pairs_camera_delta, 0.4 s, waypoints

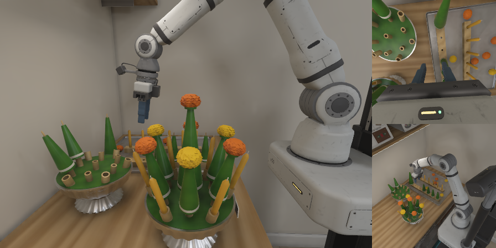R -145 -22 643, -14 94 30, 6 -29 96, 40. Base. Camera 1156, 0 -96 -26

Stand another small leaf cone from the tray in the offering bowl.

position x=+40 y=+16 z=+55 rotation rx=-1.3 ry=+1.8 rz=+2.5 | base forward=+0 left=+0 turn_left=+0.0
